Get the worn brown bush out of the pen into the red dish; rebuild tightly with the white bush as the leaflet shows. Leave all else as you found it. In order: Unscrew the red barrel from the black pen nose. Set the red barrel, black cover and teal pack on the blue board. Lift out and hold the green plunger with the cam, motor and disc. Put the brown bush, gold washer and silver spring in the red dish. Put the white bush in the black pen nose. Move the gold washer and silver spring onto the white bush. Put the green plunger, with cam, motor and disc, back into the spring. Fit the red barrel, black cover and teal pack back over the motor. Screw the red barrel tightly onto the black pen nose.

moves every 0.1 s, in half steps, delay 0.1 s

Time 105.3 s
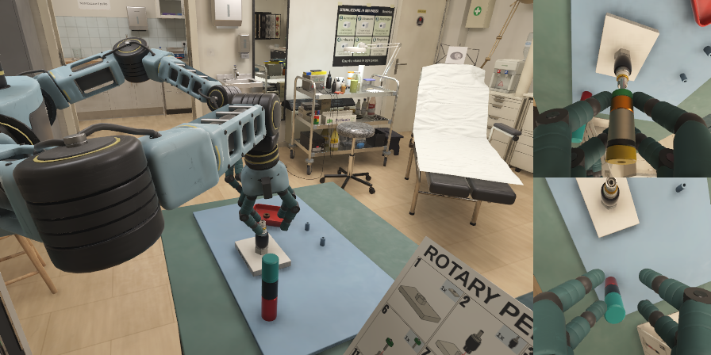C524 R505589384510599513598488515032t519476631i519524631m481524631r481476631e466535307 L496591426531588464575501566016t519516630i519484631m481494629r481506630e414525483

R501528454477468512500 L527542465
R498524483486480507500 L510544488
L500538500
L496522502
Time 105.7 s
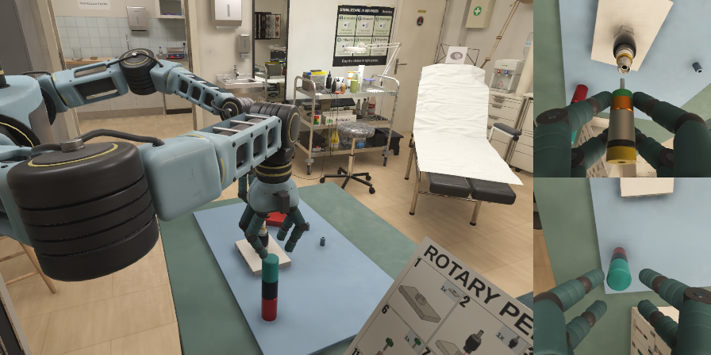C524 R505593373501600501593499537032t519476631i519524631m481524631r481476631e466536307 L503597418530588464575501566016t519516630i519484631m481494629r481506630e420531473

hold
hold
hold
hold
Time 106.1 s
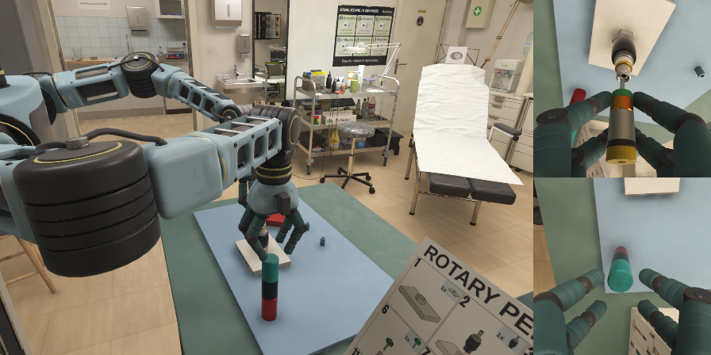C524 R505593373500600500592500539032t519476631i519524631m481524631r481476631e466536307 L503600418531588464575501566016t519516630i519484631m481494629r481506630e420533473

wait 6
L496498502
hold
hold
L497500504
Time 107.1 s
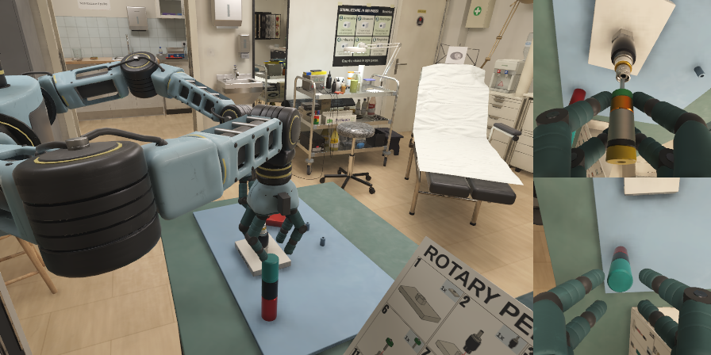C524 R505593373500600500592500538032t519476631i519524631m481524631r481476631e466536307 L503600418531588464575501566016t519516630i519484631m481494629r481506630e420533473

L496502505
hold
hold
hold
hold
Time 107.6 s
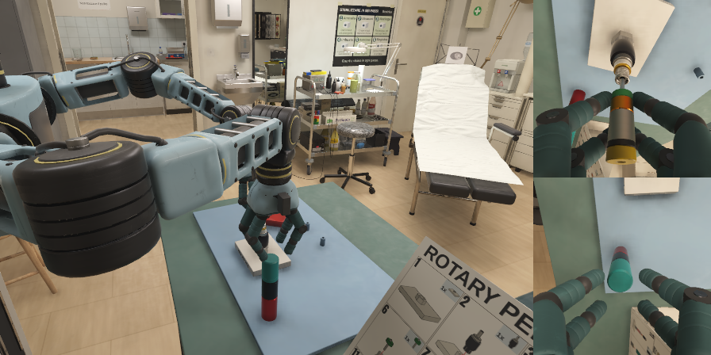C524 R505593373500600500592500538032t519476631i519524631m481524631r481476631e466536307 L503601418531588464575501566016t519516630i519484631m481494629r481506630e420533474

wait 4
L498498501
hold
hold
hold
L496498500
hold
hold
hold
L496504502
L496508500
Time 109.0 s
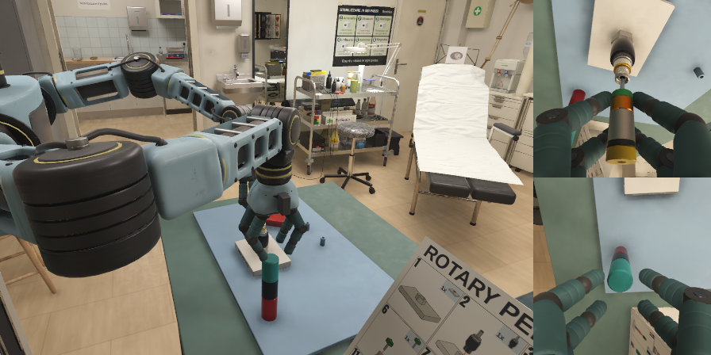C524 R505593373500600500592500538032t519476631i519524631m481524631r481476631e466536307 L503601418531588464575501566016t519516630i519484631m481494629r481506630e420533473

L496508500
hold
hold
hold
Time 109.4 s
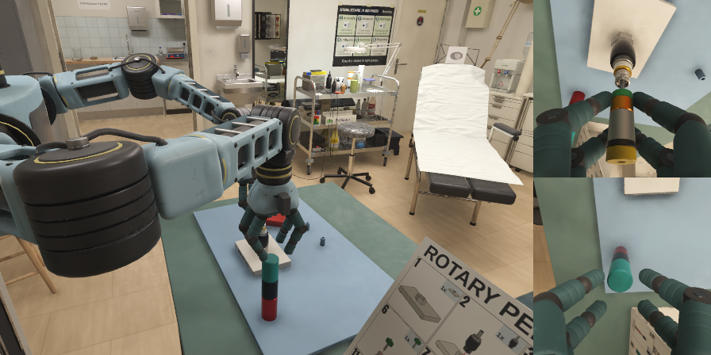C524 R505593373500600500592500538032t519476631i519524631m481524631r481476631e466536307 L503602418531588464575501566016t519516630i519484631m481494629r481506630e420533473

hold
R494514501 L496506502t500494498i500511496m500509497r500491496
R492530502 L496514502t500495499i500510497m500507498r500493497
R491554500 L496520502t500496499i500509497m500506498r500494498
R494570501 L496520502i500508498r500495498
R496582500 Lt500496499i500507498m500505498
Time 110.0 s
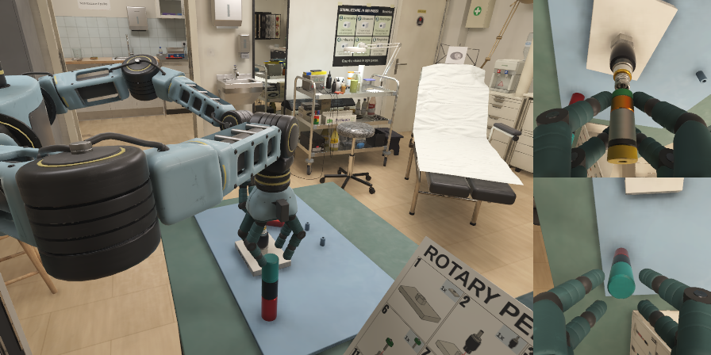C524 R505598373500600500592500538032t519476631i519524631m481524631r481476631e466537307 L503604418531588464575501566016t519516631i519484631m481494630r481506630e421535473

R497584499500500500500 Lr500495498
R497570499 Li500507498
R496552500 Li500506498
R496528502 Lm500504498r500496498
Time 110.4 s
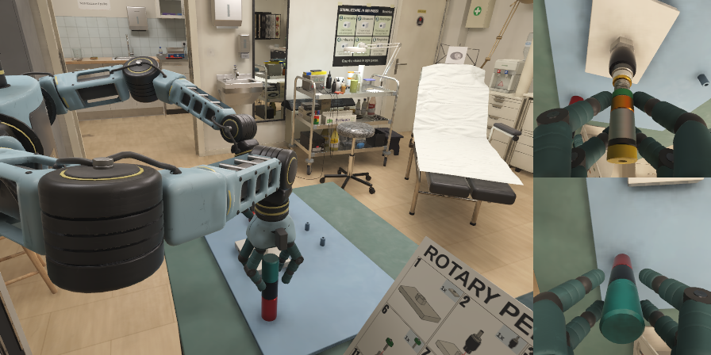C524 R505612373500600500592500538032t519476631i519524631m481524631r481476631e467541308 L503606418531588464575501566017t519517631i519484631m481494630r481506630e421535473

Lt500497499
R496502502 L497500499
Rt500505500i500495500m500495500r500505500 Li500505499m500503499r500497499
Lt500499500i500502500m500501500r500499500
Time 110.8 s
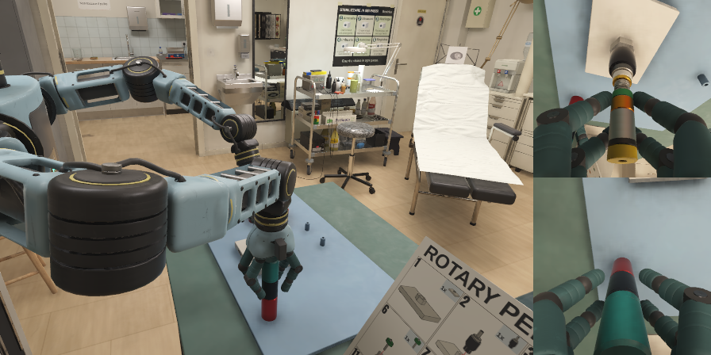C524 R505615373500600500592500538032t519476631i519524631m481524631r481476631e468542309 L503606418531588464575501566017t519517631i519484631m481494630r481506630e421535473

Rt500505500i500495500m500495500r500505500 Lt500501500i500499500m500499500r500501500
Rt500505500i500495500m500495500r500505500 Lt500503500i500497500m500497500r500503500
Rt500505500i500495500m500495500r500505500 Lt500505500i500495500m500495500r500505500
Rt500505500i500495500m500495500r500505500 Lt500509500i500491500m500486500r500514500
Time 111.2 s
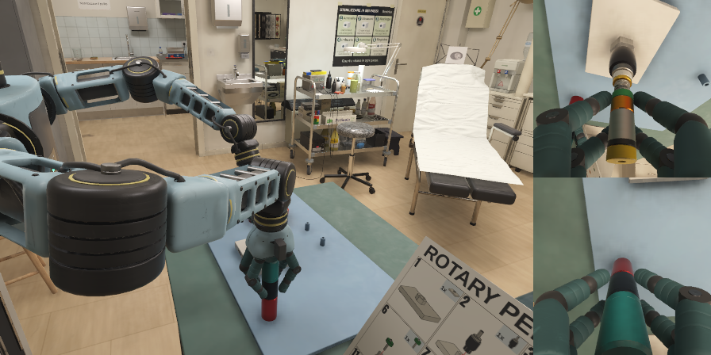C524 R505615373500600500592500538021t519481631i519519631m481519631r481481631e468542309 L503606418531588464575501566020t519518631i519482631m481492631r481508631e421536473

Rt500505500i500495500m500495500r500505500 L496498502t500506500i500496499m500486500r500514500
Rt500505500i500495500m500495500r500505500 Lt500501500
Rt500505500i500495500m500494500r500505500 Li500501500
Rt500501500i500495500m500500499r500501500
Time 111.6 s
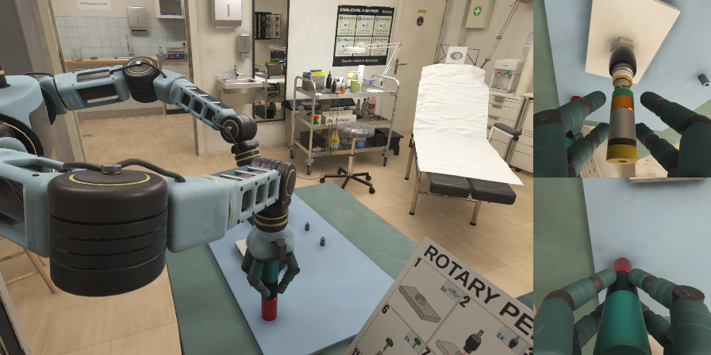C524 R505615373500600500592500538010t519487631i519513631m481514631r481486631e468542309 L503606418531588464575501566032t519525631i519477631m481479631r481521631e421536473

Rt500503499i500496498m500495498r500505498
Rt500504498i500495497m500493497r500507497
R497498499i500496498m500493498r500506498 L496496502t500503500i500497500m500497500r500503500
R497488499t500503498m500494498r500505498e502492504 L492486506
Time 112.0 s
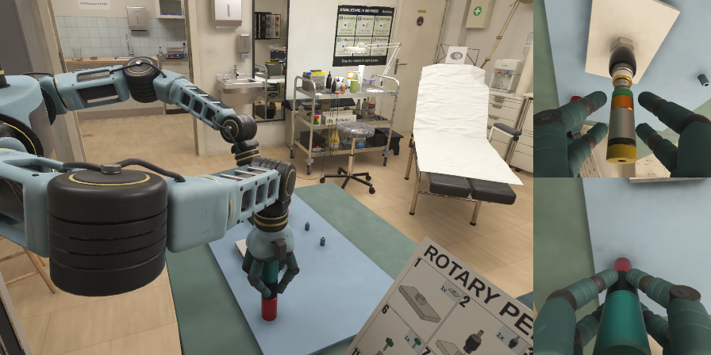C524 R505615373500600500592500538006t519489631i519512631m481513631r481487631e468542309 L503606418531588464575501566030t519523631i519477631m481477631r481523631e421536473

R497476499t500502499e497486499 L488474511
R496458502 L481454519e485468519
R496448502 L473442526
R496448502 L467432536499500498500
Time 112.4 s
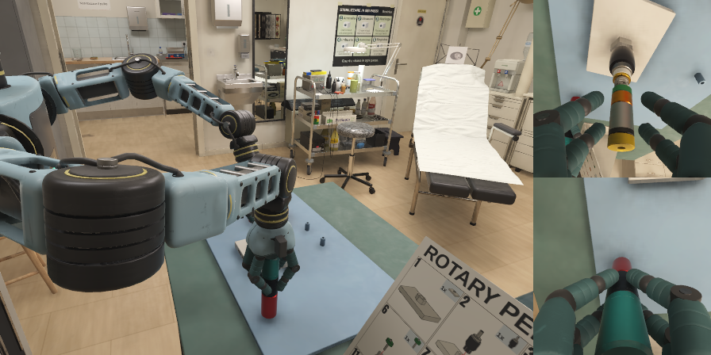C524 R505611373500600500592500538006t519489631i519512631m481513631r481488631e467539308 L502601420531588464575500567036t519526631i519474631m481474631r481526631e418530476

R496462502 L459440542
R496476502r500505498 L447458557
Ri500495498m500494498r500506498 L433476574
L422494588
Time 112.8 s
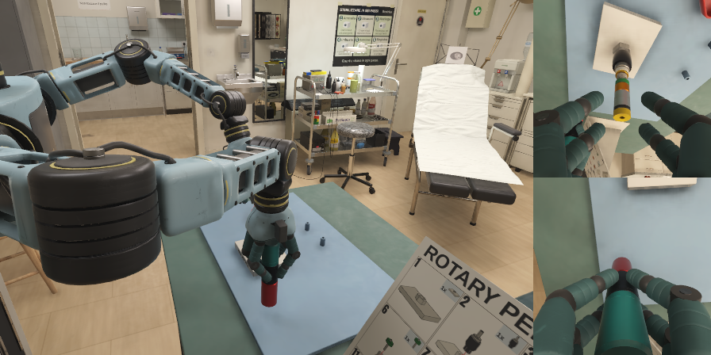C524 R505606373500600500592500538006t519489631i519512631m481513631r481488631e467538308 L496593426532588464574500567036t519526631i519474631m481474631r481526631e413525483

L416504594498502501500
L412510596498502501500
L411512597
R497498499 L411512597500500500500
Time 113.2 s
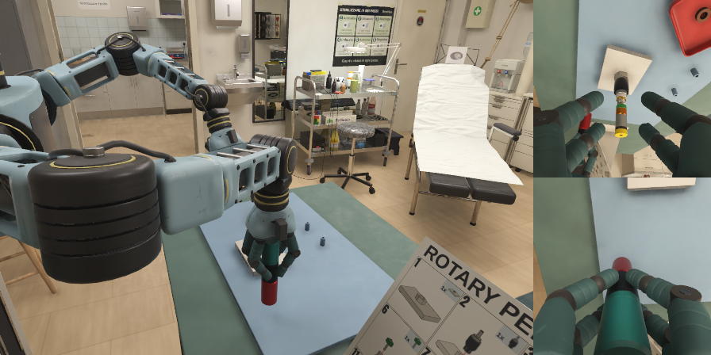C524 R505605373500600500592500538006t519489631i519511631m481513631r481488631e467538308 L481593443533587463575500567036t519526631i519474631m481474631r481526631e397522501

L412512596500500500500
L419512587e410516556
L428510578e419518545
L445508558e439514530
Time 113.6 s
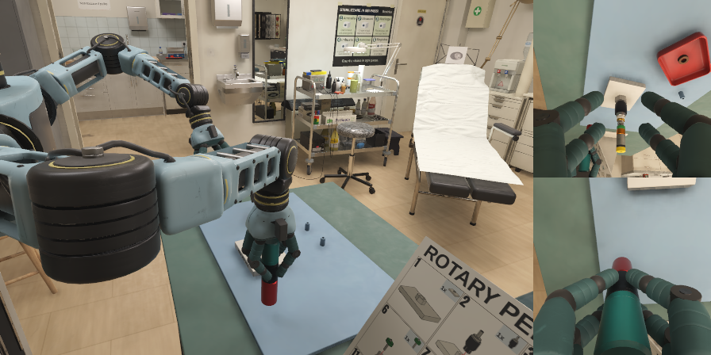C524 R505605373500600500592500538006t519489631i519511631m481513631r481488631e467538308 L469594457534587463574499567036t519526631i519474631m481474631r481526631e384523509

L462506540e458512520
L478504523500500500500e478506509
hold
hold
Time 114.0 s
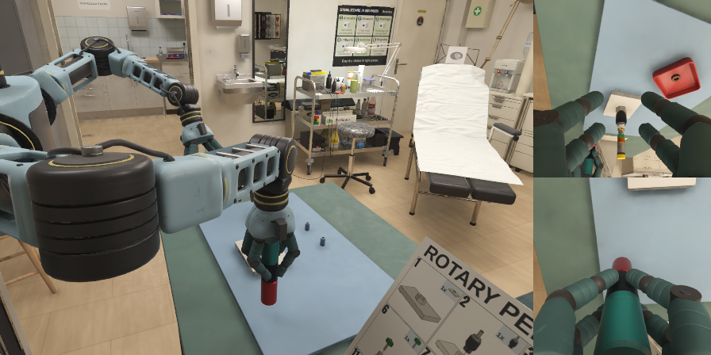C524 R505605373500600500592500538006t519489631i519511631m481513631r481488631e467538308 L462595465534587463575500567036t519526631i519474631m481474631r481526631e375525513

hold
R497488511500498500500
R496478522500496500500
R495460541500492500500
